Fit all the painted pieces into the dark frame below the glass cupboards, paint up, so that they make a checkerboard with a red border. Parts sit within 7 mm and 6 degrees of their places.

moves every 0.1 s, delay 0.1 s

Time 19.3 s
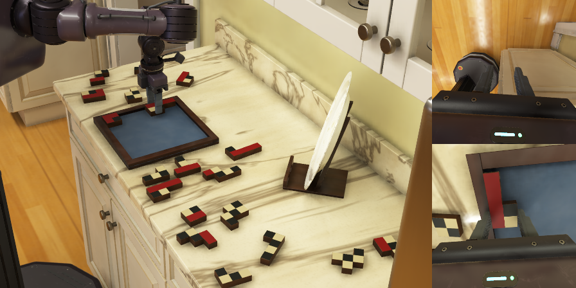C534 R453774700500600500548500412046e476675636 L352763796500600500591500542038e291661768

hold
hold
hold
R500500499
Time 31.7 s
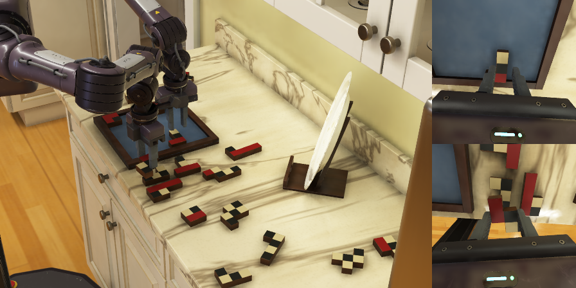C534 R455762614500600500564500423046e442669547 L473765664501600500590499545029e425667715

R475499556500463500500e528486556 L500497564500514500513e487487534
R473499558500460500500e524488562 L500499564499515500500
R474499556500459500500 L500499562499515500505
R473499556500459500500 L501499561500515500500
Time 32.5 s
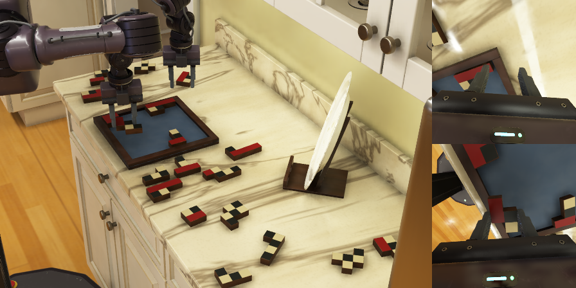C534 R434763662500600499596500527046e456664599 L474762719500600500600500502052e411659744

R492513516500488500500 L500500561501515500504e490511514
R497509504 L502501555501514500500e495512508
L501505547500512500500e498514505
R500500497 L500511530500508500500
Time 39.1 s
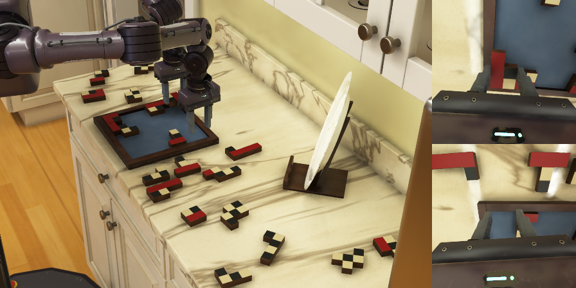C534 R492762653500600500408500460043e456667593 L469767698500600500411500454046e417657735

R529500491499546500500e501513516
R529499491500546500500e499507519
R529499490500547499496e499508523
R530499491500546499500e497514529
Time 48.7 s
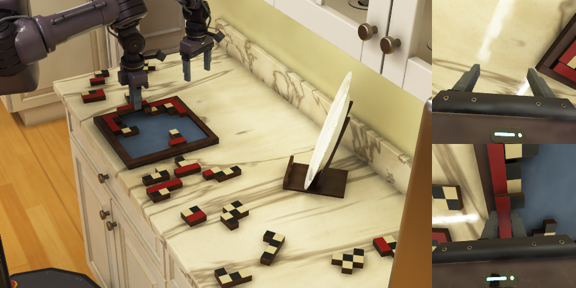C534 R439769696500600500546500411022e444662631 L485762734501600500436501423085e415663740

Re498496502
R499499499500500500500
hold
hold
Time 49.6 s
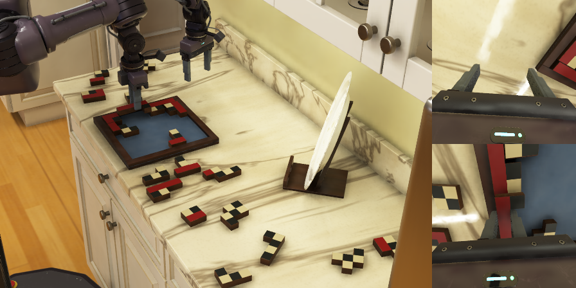C534 R439769695500600500547500411022e444660631 L485763734501600500436501423085e415663740

R499501498
R499502499
R499503499
R499504498
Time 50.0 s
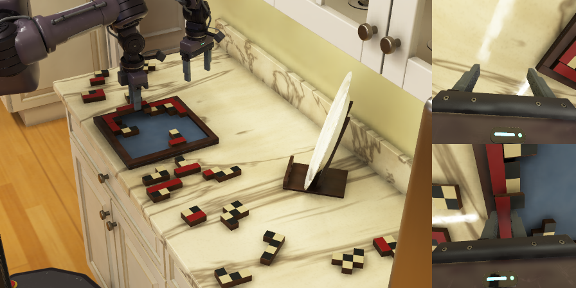C534 R439769695500600500546500411022e444661631 L485762734501600500436501423085e415663740

R499499499
hold
hold
R499499498
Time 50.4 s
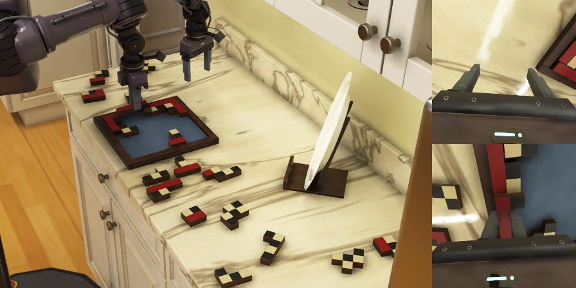C534 R439769696500600500546500411022e444661631 L485763734501600500436500423085e415664740

hold
hold
R499494498
R499491498
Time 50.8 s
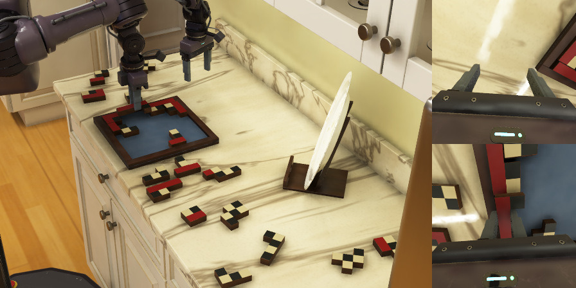C534 R439769695500600500546500411022e444660631 L485762734501600500436501423085e415663740

R499493499
hold
hold
hold
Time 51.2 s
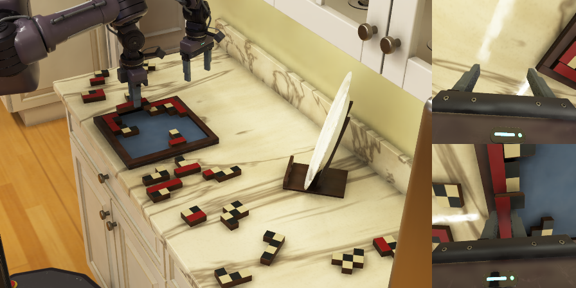C534 R439767695500600500546500411022e444659631 L485762734501600500436501423085e415663740

R502491489 L489499489500503500490
R506484478 L479499477500506500470
R512487462 L469498467500508500500
R516495449 L463498460500510500460
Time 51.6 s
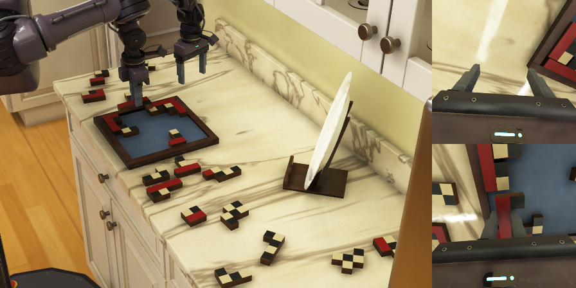C534 R442763686500600500546500411022e448655622 L477763726501600500430500428083e411661745

R518499443 L460499457501511500460
R519500442e510490453 L459499457500511500460
R519499443e505488454 L459499458500511501463
R518499445 L460500459500511501461
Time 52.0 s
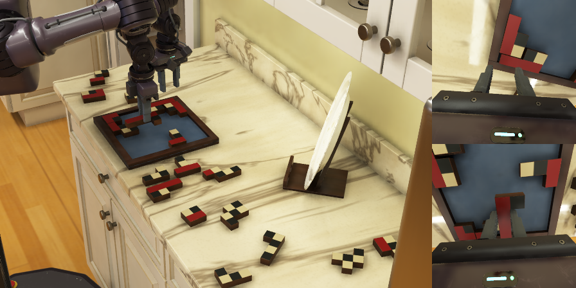C534 R451762661500600500546500411022e453650599 L460762707501600500419501441025e407659749

R516500448500500499500 L464504463500510501500
R515499454 L469508468500508501500
R511499465e498503468 L480513480499505500500
R507500477e499508477 L492515492499503500500
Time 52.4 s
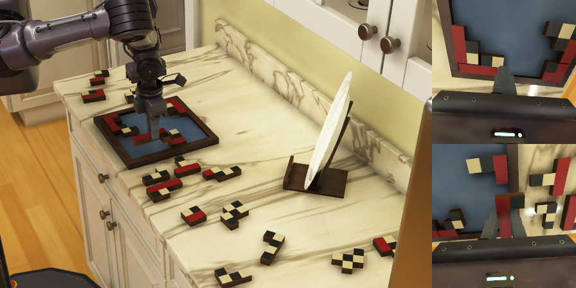C534 R458762641501600501546501411022e452649581 L447766694501600500413501451000e409660747

R503500489e500507488 L497510499
hold
hold
hold
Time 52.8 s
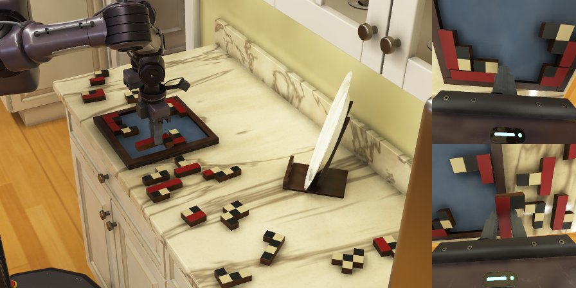C534 R459762639501600500546500411022e452651577 L447769693500600500412500452000e410662746

hold
L499499499
hold
hold
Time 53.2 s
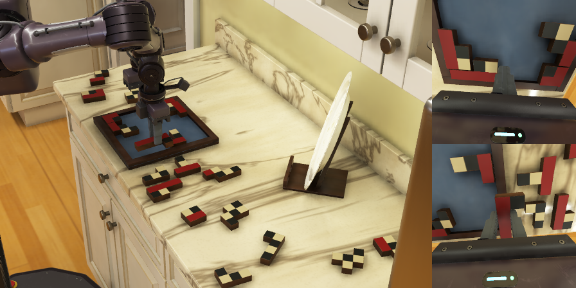C534 R459762639501600500546500411022e452651577 L447768693500600500412500452000e410662746

R499499501
hold
hold
hold
L499501500
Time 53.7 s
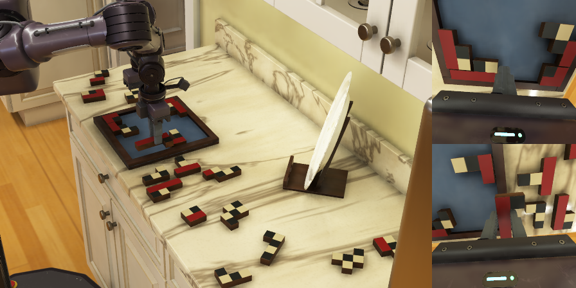C534 R459762639501600500546500411022e452651577 L447768693500600500412500452000e410662746

L499503501
L499504501
L499504501
L499504500
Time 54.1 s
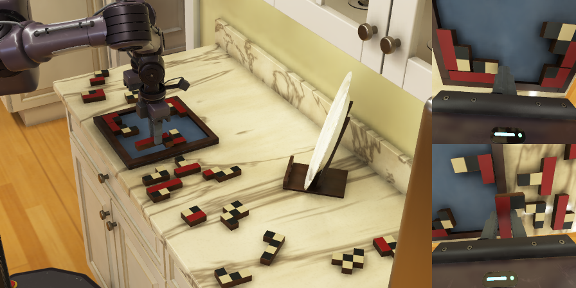C534 R459762639501600500546500411022e452651577 L447770694500600500412500452000e410663746

L499504500
L499504500
L499504500
L499504499
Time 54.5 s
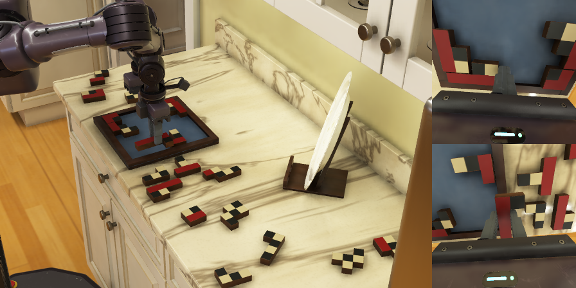C534 R459762639501600500546500411022e452651577 L447772694500600500412500452000e411664746

L498504499
L500502500500499500500
L502501502
L503500502
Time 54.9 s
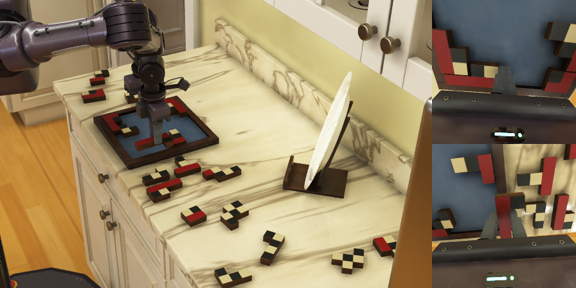C534 R459762639501600500546500411022e452651577 L447774694500600500412500452000e411665745

hold
hold
hold
L497499499
hold
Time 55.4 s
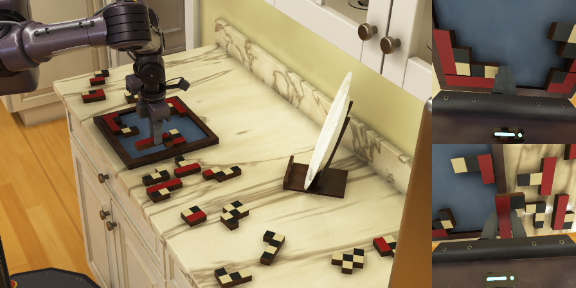C534 R459762639501600500546500411022e452651577 L448774694500600500412500452000e411665745

hold
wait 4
L499500501
hold
L499499500
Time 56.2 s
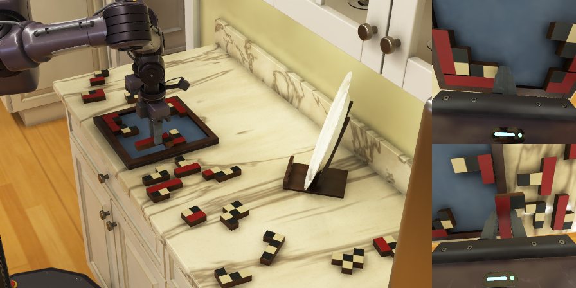C534 R459762639501600500546500411022e452651577 L448774694500600500412500452000e411665746

hold
L499496499
L499484500e499489499
L502473505500499500522
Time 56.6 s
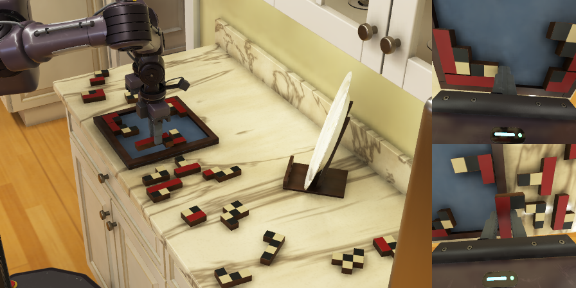C534 R459762639501600500546500411022e452651577 L448771694500600500412500452000e411663746

L512473520500493500500
L522480536500488500540
L529490547500484500540
L531498552501482500540
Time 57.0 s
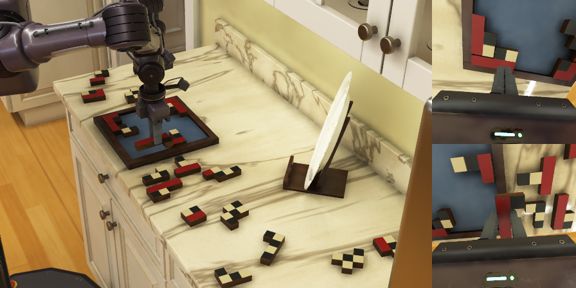C534 R459762639501600500546500411022e452651577 L457762708500600500422500438015e406659751

R499500500 L531500550501483500540
L527499544500485500540
L519499532500489499540
L512499521501493499528
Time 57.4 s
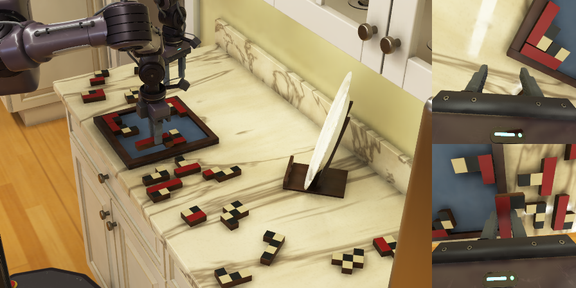C534 R459763639501600500546500411022e452651577 L469763728500600500438500422073e405661752

L505499510
L501499502500499500500
hold
hold
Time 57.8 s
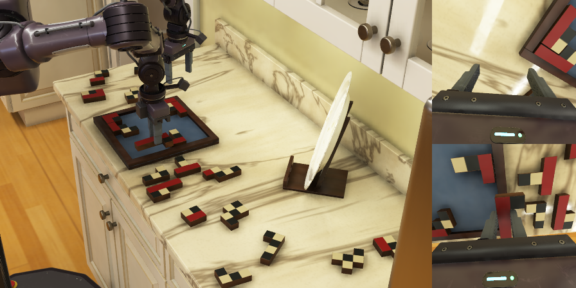C534 R459762639501600500546500411022e452651577 L471762730500600500440500420086e406661751

hold
hold
L498499498
hold
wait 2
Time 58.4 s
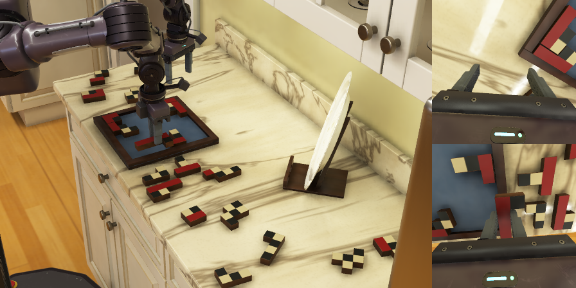C534 R459762639501600500546500411022e452651577 L470762730500600500440500420086e406661751

B500500506
B501500521
B501500536
B501501541
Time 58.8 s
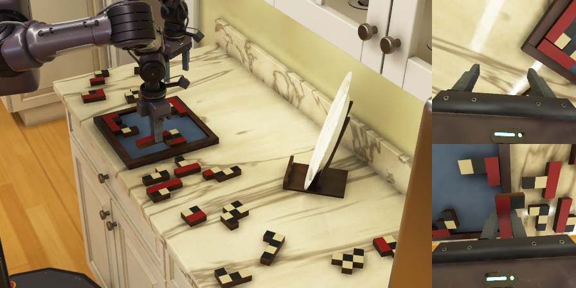C534 R459763645501600501552500414022e456651583 L465762737500600500445500417086e399661754

B501501533
B500501516
hold
hold
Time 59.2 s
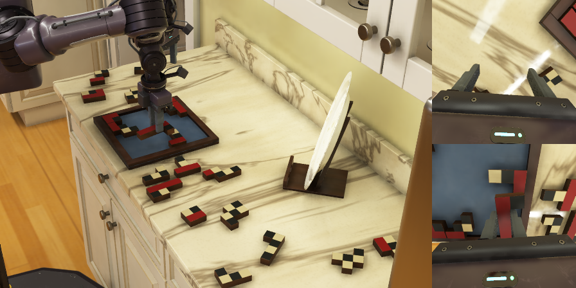C534 R458762653501600500557500418022e459651591 L459763745500600500450500413086e392661758

hold
hold
hold
hold
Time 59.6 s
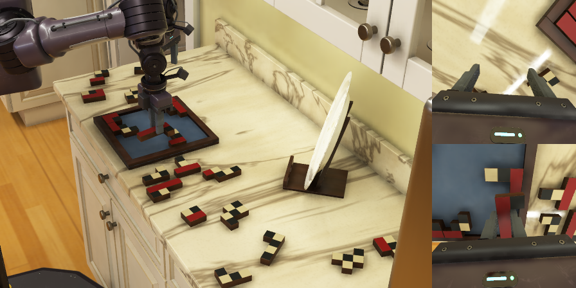C534 R459763652501600501557500418022e459651590 L459762744500600500450500413086e392661757

hold
hold
hold
R493499512500501501500
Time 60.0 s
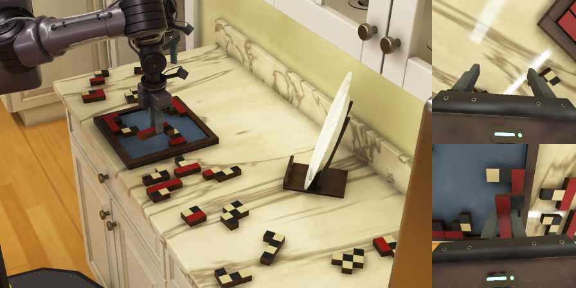C534 R458762653501600500557500418022e459651590 L459762744500600500450500413086e392661757

R487499527499502502500
R481499542498503502500
R477499551498503503500
R474499554498503503500
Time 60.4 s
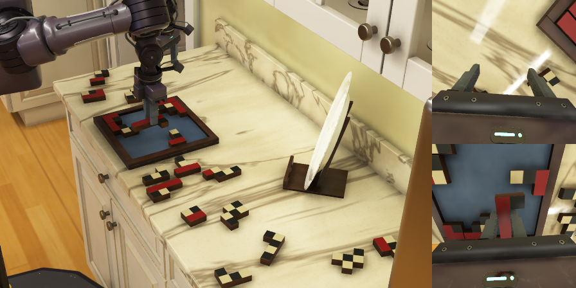C534 R451762669497600498553500415022e459654607 L459762744500600500450500413086e392661757

R474499553498504503500e488509555
R476500549498504503500
R480503542499503503500
R486509528500502502500
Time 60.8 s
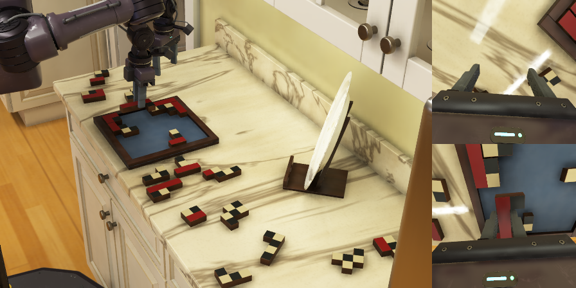C534 R441763692492600495549499413022e453659629 L459762745500600500450500413086e392661757

R493513513
R498509503
hold
hold
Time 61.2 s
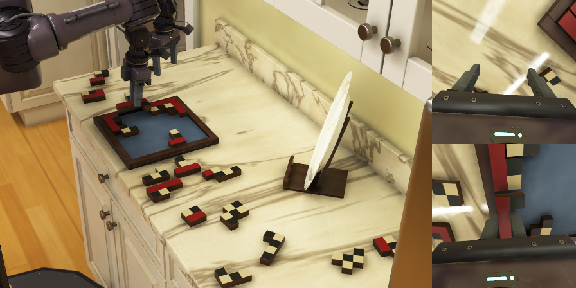C534 R439767696491599495548500412022e451662633 L459762744500600500450500413086e392661757

hold
R499500499
R499501499
R499502498
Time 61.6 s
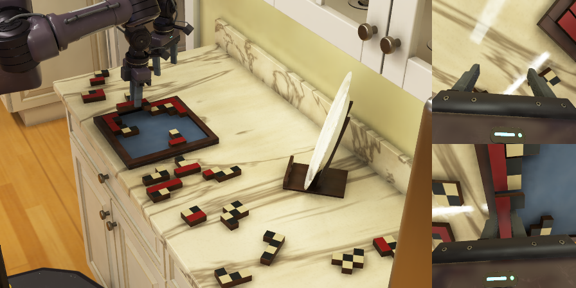C534 R439767696491599495548500412022e451662634 L459762744500600500450500413086e392661757

R499503498
R499503498500501499500
R499502498
R499501499
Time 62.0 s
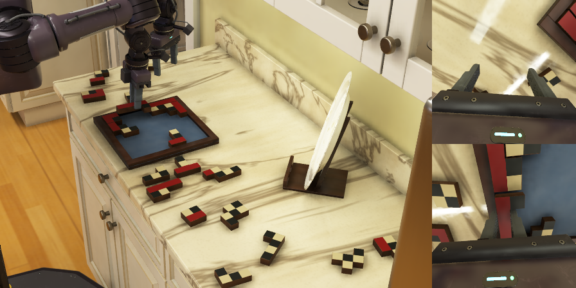C534 R439769696492600495547499412022e451663634 L459762744500600500450500413086e392661757

R499502499
R499503498
R499504498
R500504499
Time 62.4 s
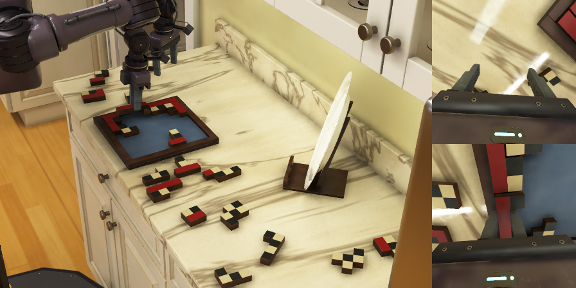C534 R439770696492600495547499412022e451664634 L459762744500600500450500413086e392661757

R499505499500499500500
R499506499
R499507499
R499506499
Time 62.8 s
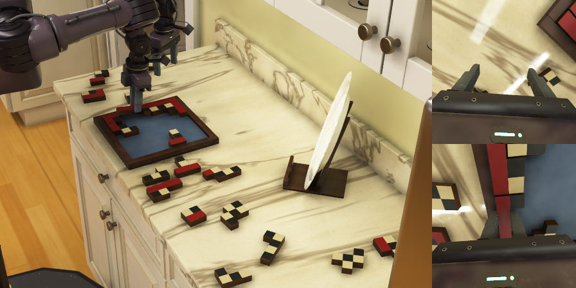C534 R439772696491599494548499412022e451665635 L459762744500600500450500413086e392661757

R499499498500500500500
R499499498500500500500
hold
hold
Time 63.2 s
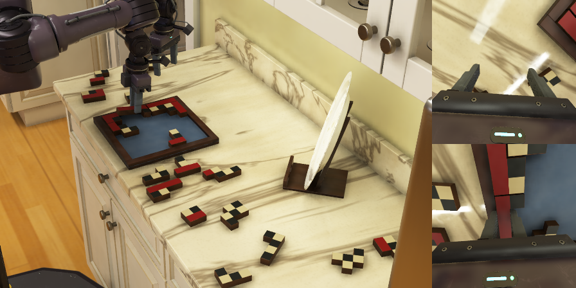C534 R439772696491599494548499412022e451665635 L459763744500600500450500413086e392661757

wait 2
R499498498
R499493498
R500487499501500499500
R500485499
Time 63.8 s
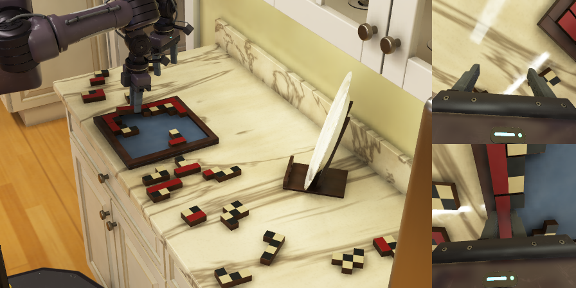C534 R439771696491599494548499412022e451665635 L459762744500600500450500413086e392661757

R499486498500500500500
R499491499
hold
hold
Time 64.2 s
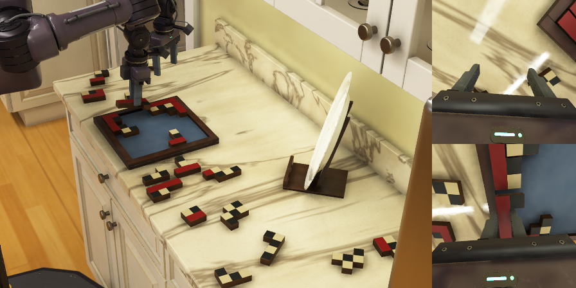C534 R439766696492600495548500412022e451661633 L459762744500600500450500413086e392661757

R499499498
R500498497
R508492493500499500500
R518487487500498499500
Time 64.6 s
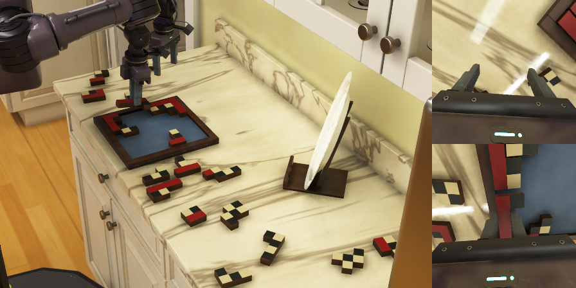C534 R439765695492600495548499412022e452661633 L459762744500600500450500413086e392661757

R532491478501496499500
R543497470501494499500
R549499467502493498500
R550500468502493498500
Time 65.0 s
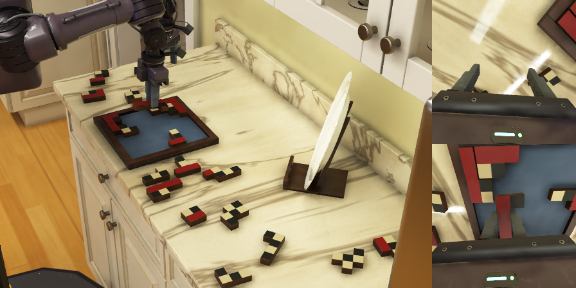C534 R458762684494600496556500417022e456656621 L459762744500600500450500413086e392661757

R549500468501494498500
R548499469501494497500
R548499469501493497500e505502480
R548499469502493498500e506509480
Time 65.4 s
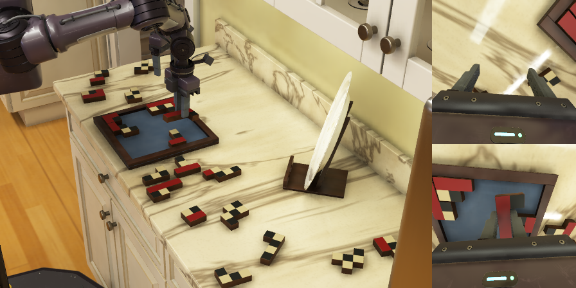C534 R480762670498600497564499423022e459655610 L459762744500600500450500413086e392661757

R549499468502493498500e505511483
R549499468501493498500e504514487
R548499469501493498500e504517491
R545501471502494498500e503517496
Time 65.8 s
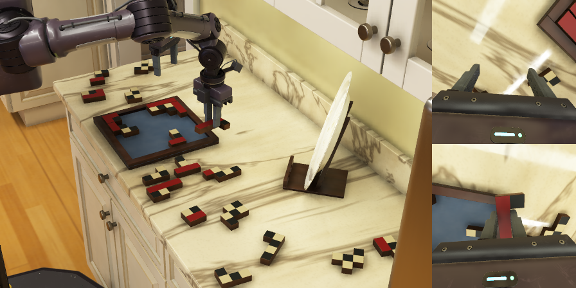C534 R503762657500600500572500430022e461661602 L459762744500600500450500413086e392661758

R537511476501495498500e502518504
R526520483501496498500e501522509
R512522492e500524509
R502518497e500520508
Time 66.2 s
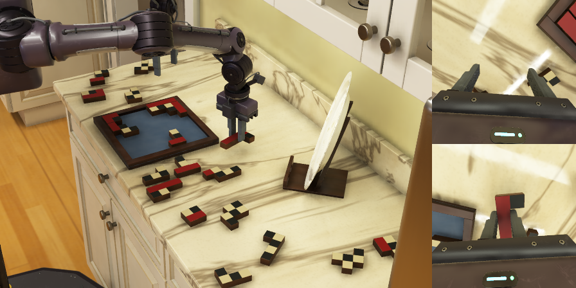C534 R516770649502600501576500434022e462669602 L459762744500600500450500413086e392661758

R498510500500500500500
hold
hold
hold
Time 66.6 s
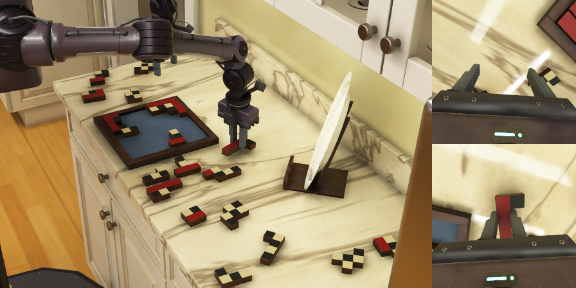C534 R516773649502600501576500435022e462671603 L459762744500600500450500413086e392660757

hold
hold
R498499498
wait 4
R497500500501500499500
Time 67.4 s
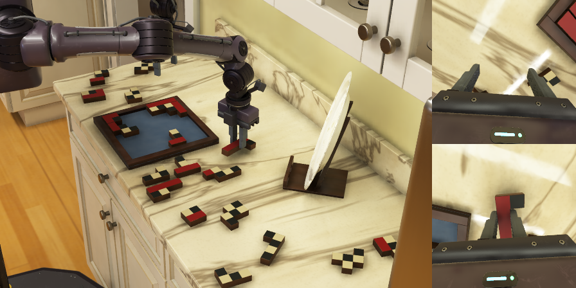C534 R516773649502600501576500434022e462671603 L459762744500600500450500413086e392660757

R497502499502500498500
R498502499502500498500
R499502498
R498502499501500499500
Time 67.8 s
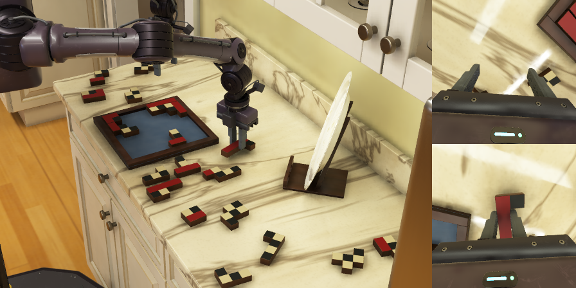C534 R515774649504600504575499434022e462671600 L459762744500600500450500413086e392660757

R498502500
R499503499501500499500
R499504499
R498504499
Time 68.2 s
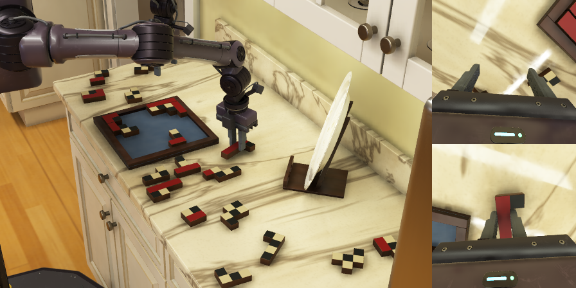C534 R515775649505600505575499434022e462672599 L459762744500600500450500413086e392660757

R498503499
hold
hold
hold
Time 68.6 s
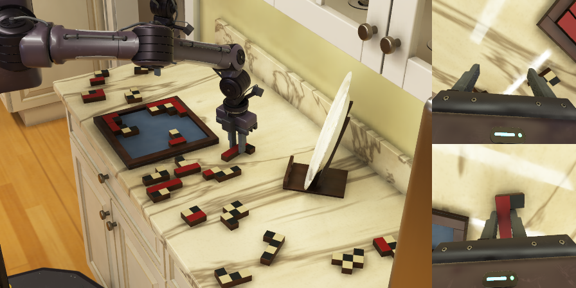C534 R515777649505600505575499434022e462673599 L459762744500600500450500413086e392660757

R499499499500500500515
hold
R498499499
hold
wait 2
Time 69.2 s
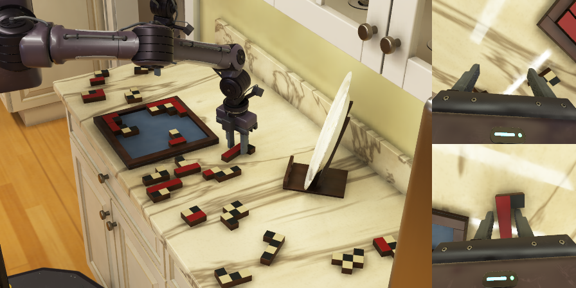C534 R515777649505600505576499434037e462673599 L459762744500600500450500413086e392660757

R498493499
R498482499
R498474499499500500500
R497473497498500502500
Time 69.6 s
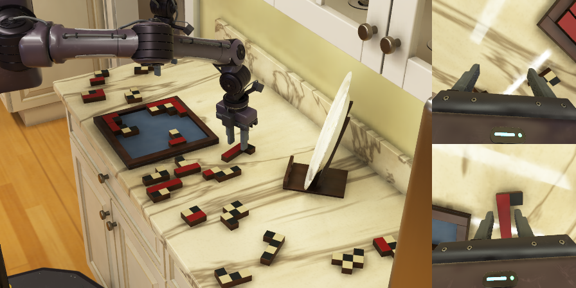C534 R515770649505600504576499434037e462669598 L459762744500600500450500413086e392660757

R496483496497500503500
R495500495497500504500
R495508496498500503500
hold
